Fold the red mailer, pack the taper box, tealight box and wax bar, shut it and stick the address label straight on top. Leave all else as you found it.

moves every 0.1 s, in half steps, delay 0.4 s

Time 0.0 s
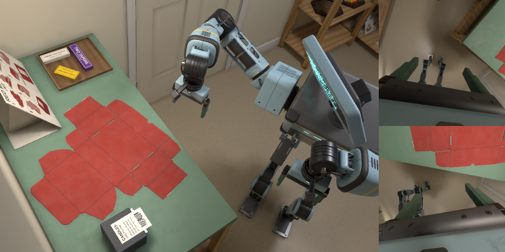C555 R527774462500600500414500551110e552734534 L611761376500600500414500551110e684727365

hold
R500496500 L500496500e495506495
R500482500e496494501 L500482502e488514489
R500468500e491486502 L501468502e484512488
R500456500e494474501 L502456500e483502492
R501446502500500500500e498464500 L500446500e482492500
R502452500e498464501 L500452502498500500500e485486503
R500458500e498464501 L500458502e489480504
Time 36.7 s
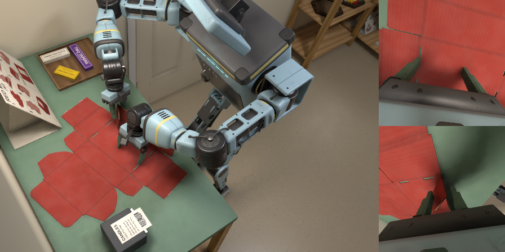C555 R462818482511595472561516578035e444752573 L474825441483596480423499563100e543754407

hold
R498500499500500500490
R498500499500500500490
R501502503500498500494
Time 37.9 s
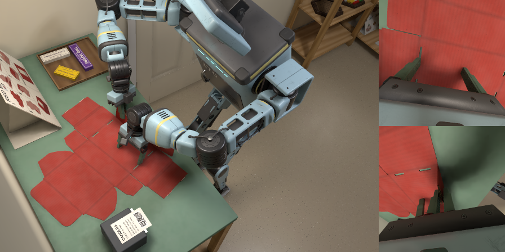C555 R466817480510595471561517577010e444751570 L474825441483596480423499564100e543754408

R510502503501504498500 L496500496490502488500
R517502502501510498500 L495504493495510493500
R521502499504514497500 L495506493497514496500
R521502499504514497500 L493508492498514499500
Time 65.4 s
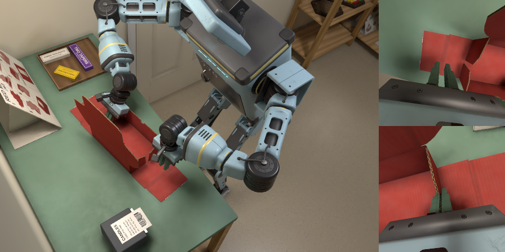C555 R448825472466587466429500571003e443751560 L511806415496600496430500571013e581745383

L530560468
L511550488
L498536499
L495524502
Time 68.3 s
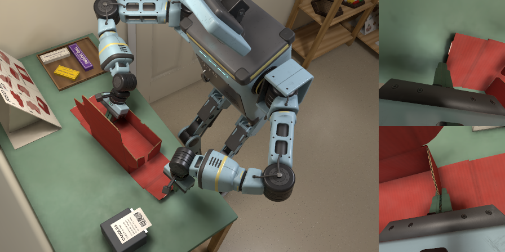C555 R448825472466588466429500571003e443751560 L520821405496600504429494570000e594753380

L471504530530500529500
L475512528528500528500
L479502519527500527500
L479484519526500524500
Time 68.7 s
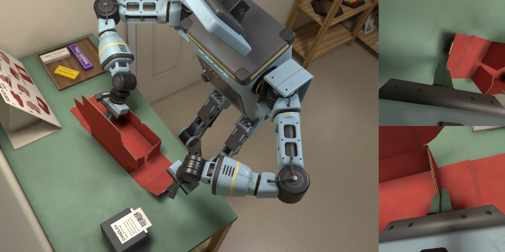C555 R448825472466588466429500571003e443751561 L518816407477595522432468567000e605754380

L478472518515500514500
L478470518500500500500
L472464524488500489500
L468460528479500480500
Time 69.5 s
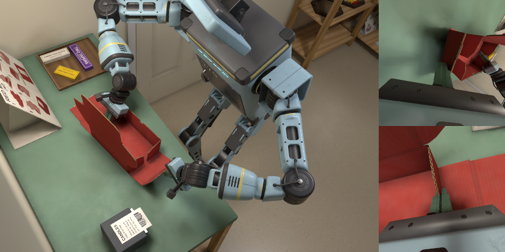C555 R448825472466588466429500571003e443751561 L509810416457580543444439556000e608758380

L463488533480498481531
L460500534
L462514530496500498526
L469524525498500499500
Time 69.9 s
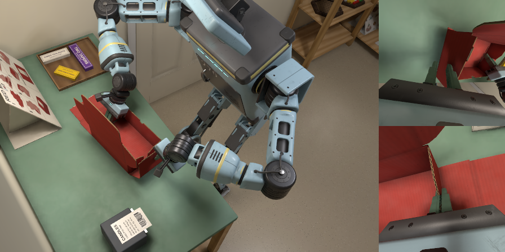C555 R448825472466588466430500571003e443750560 L503801423474593527434463566029e589748381

L477534520498500499508
L483540512
L490534506
L496520500
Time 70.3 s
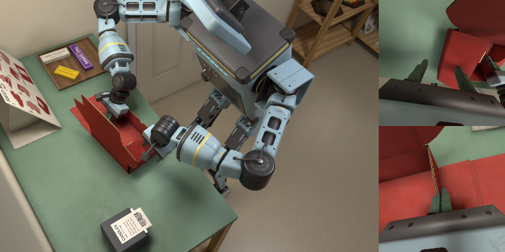C555 R448825472466588466430500571003e443750560 L495800431481596519432473568074e574745386

hold
hold
hold
L485514508499500497490
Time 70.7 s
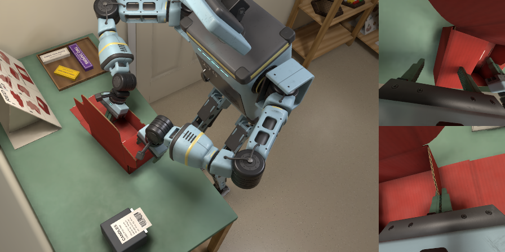C555 R448825472466588466430500571003e443750560 L491807434481596518432474568082e569749388

L472526520498500499486
L476532517487498503500
L485532508478496504495
L492534503473496504500e469490518
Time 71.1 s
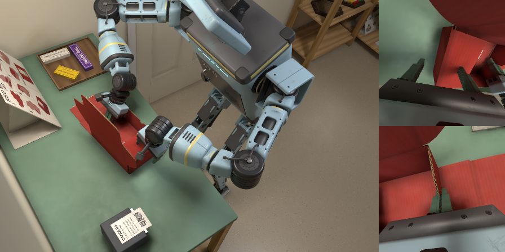C555 R448825472466588466430500571003e443750560 L491807434481596518432474568082e569749388

L498538499471496503489
L503536495470496503500
L505532491470498503486
L507526490471500503500
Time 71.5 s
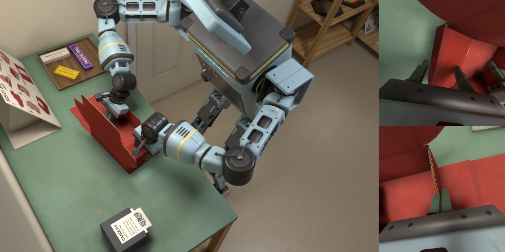C555 R448825472466588466430500571003e443750560 L487813438479597510431478569064e562750391

L508516488474500503488
L509510487484498501500
L508506488494500499490
L506502492498500499486
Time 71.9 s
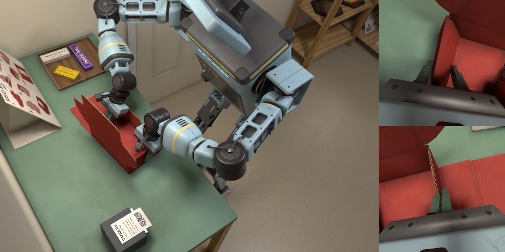C555 R448825472466588466430500571003e443751560 L487821437476596486430493571039e555749396

hold
hold
L498500499500500500493
L498500499500500500493
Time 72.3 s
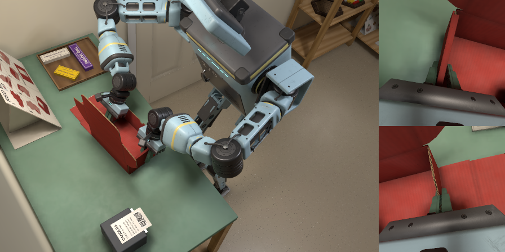C555 R448825472466588466430500571003e443751560 L489822436475594476430500571018e554749397

L496502500501500498495
hold
hold
hold
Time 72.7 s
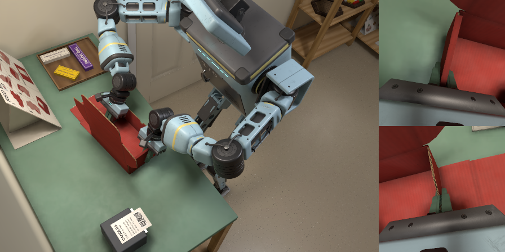C555 R448825472466588466429500571003e443751561 L490822435475594476430500571009e555749396

hold
L497508501501498498509
L497516501
L497524501
L497528501
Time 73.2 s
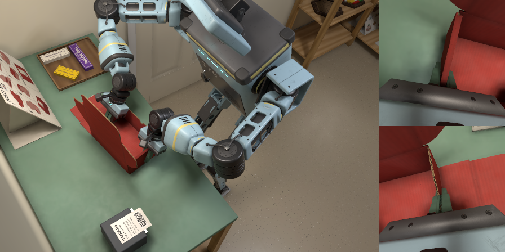C555 R448825472466588466430500571003e443751560 L490822435475594476430499571009e555749396

L497524501498500499500
hold
hold
R499518497496502503524 L497516501498500499490
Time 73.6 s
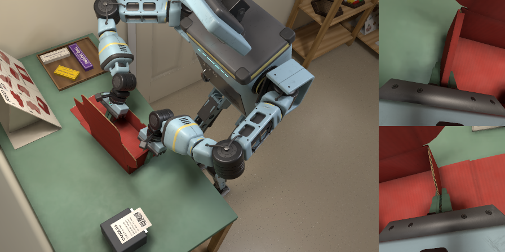C555 R448825472466588466430500571003e443751560 L490824435475594477430499571010e555750396

R502512501 L497512501
R515478514 L497510501
R528440532
R530416538
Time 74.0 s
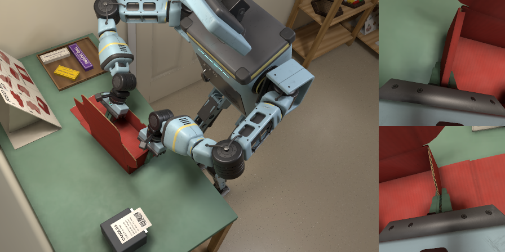C555 R448825472466588466430500571003e443751560 L490824435475594477430499571009e555750396

R523418539500500500487
R491442540512500490500
R459466544522500478500
R433484549530500468500
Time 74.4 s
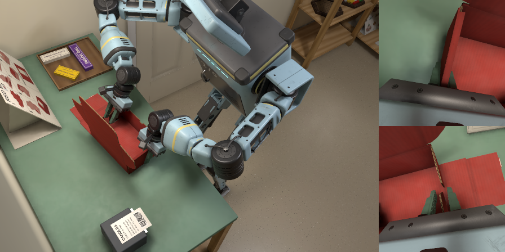C555 R453814478465587465430500571027e443746566 L490824435475594477430499571009e555750396

R418496550534498464500
R418508550534498464500e500490496
R422518552530500468500e498498490
R428534553518500482500e500512504
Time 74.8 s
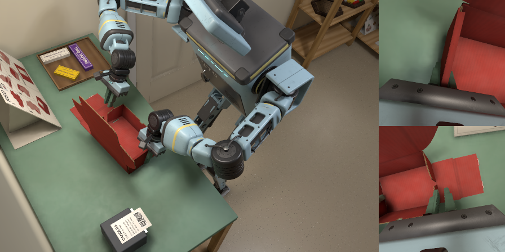C555 R445805488478595479430500571014e444740575 L490824435475594477430499571009e555750396

R432548555e502522519
R436558555e504524527
R448566550e504526522
R466562532
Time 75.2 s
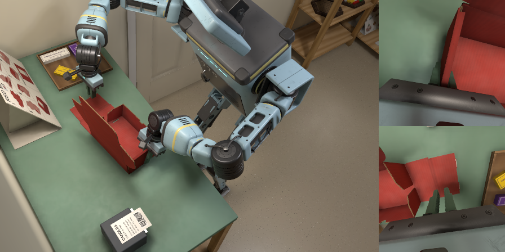C555 R428809499500600499430501571014e444740575 L490824435475594477430499571009e555750396

R487556512
R497540501
R498526499
R499512497
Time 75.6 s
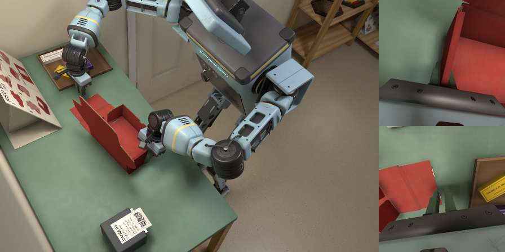C555 R418820509500600500430500571014e445744579 L489824435475594477430499571009e555750396

R501506498
hold
hold
R498504499
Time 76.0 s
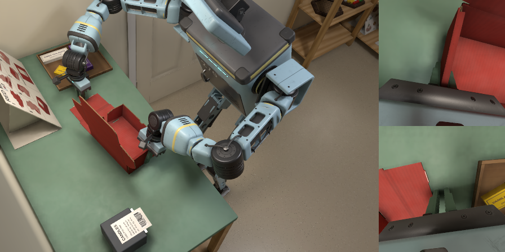C555 R417828510500600500429500571014e445748578 L489824435475594477430499571009e555750396

R498506499
hold
hold
R497506501500500500487
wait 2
R500506500
R504506496
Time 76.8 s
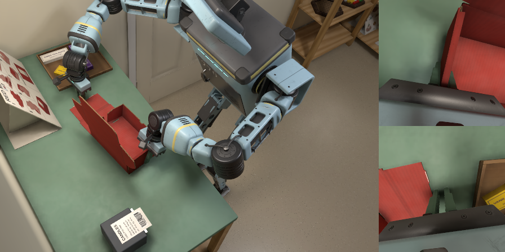C555 R417828509500600500430500571014e445748578 L489824435475594477430499571009e555750396

R513506488
R518506482
R519506480499502497500
R514506485
hold
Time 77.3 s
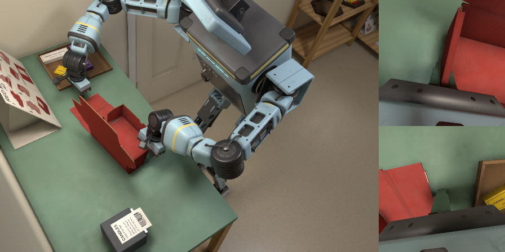C555 R417828510499600500430499571000e445748578 L489824435475594477430499571009e555750396

R507504490
R507500490
R508494488
R508486488
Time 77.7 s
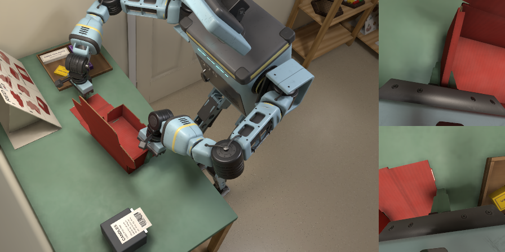C555 R420828507499600501430499572000e444748576 L489824435475594477430499571009e555750396

R509480487496498496500
R511478488490498493500
R512478486485500486500
R514478485478500478500
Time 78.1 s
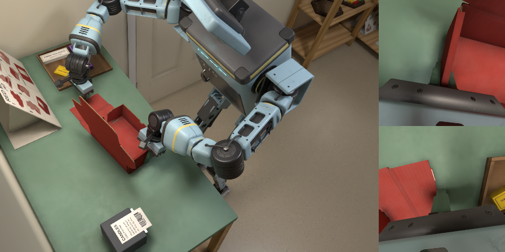C555 R420828507499600501430499572000e444748576 L490824435475594477430499571009e555750396

R516478481473500473500
R518478478472500472500
R522484475470498471500
R525492472470498471500e504512513
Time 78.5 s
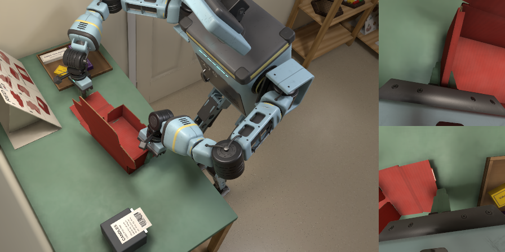C555 R421823506506600494430508571000e445747578 L490824435475594477430499571009e555750396

R528504472472500472500
R529514470473498473500e504538502
R517508475476500477500e510562507
R514490482477500479500e513568509
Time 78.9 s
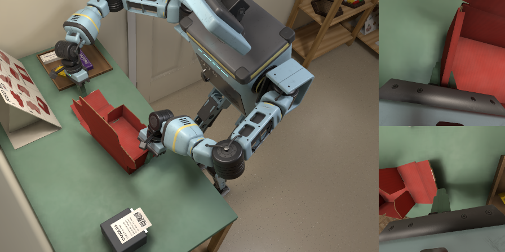C555 R423817503527592472436539566000e446749584 L490824435476594477430499571009e555750396

R515480483480500483500e514560507
R517472484492500494500e507530504
R519470480506500505500
R524464474517500515500
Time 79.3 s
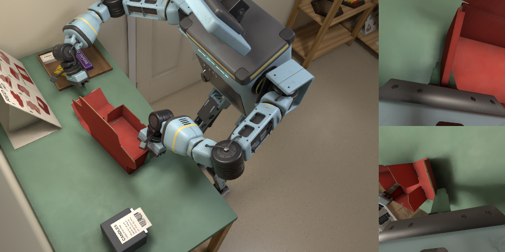C555 R428818498541581458443559558000e447757584 L490824435476594477430499571009e555750396

R529458470522500522520
R531460471526500524500
R528464472528500525534
R530472468526500524500
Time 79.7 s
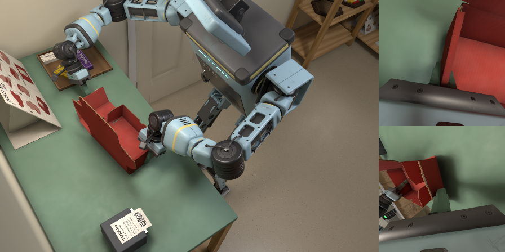C555 R432812495542579457445561557000e448763585 L490824435476594477430499571009e555750396

R533480465524500523526
R534492464515500514500
R534504464506500505526
R530518468
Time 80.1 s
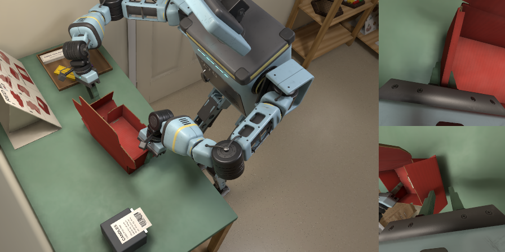C555 R438803488526593473435538566040e446757579 L490824435475594477430499571009e555750396

R524528474500500500508
R516536481
R510540489
R503528495
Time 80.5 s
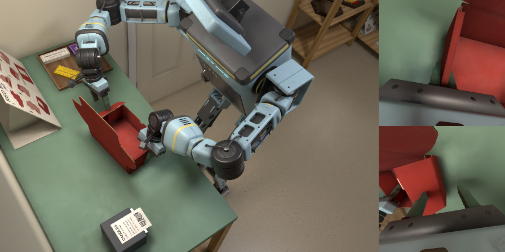C555 R446802480518597481433526569080e444755568 L490824435475594477430499571009e555750396

hold
hold
R496504503
R497506501502500501490
